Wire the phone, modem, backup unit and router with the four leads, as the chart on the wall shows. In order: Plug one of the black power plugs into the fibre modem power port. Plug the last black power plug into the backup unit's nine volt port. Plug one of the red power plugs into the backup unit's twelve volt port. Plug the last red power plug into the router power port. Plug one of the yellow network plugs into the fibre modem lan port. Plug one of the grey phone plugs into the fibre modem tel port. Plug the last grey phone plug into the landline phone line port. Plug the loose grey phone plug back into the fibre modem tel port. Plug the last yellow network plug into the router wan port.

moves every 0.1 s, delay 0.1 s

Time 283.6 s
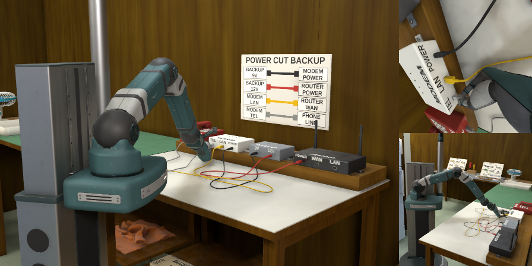C510 R510602724523491597514599506000t513538625i515558627m507545563e470518611

Rt504520493i504478492
Rt504514496i503484495m500501499
Rt503513496i502486495
hold
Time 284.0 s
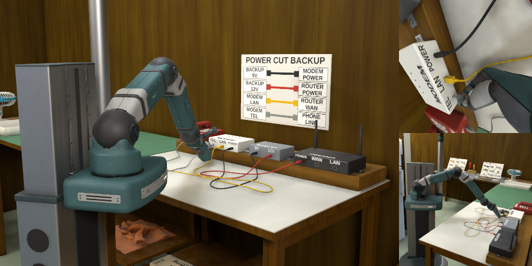C510 R510602724523491597514599506000t513537625i516558627m507545563e470518611

hold
hold
hold
hold
hold
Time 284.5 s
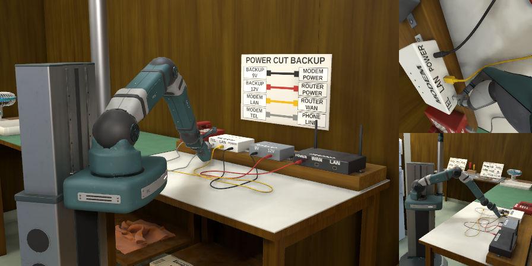C510 R510602724523491597514599506000t513537625i516558627m507546562e470518611

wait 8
Rt503516495i503483495
Rt503517494i503482494
hold
hold
hold
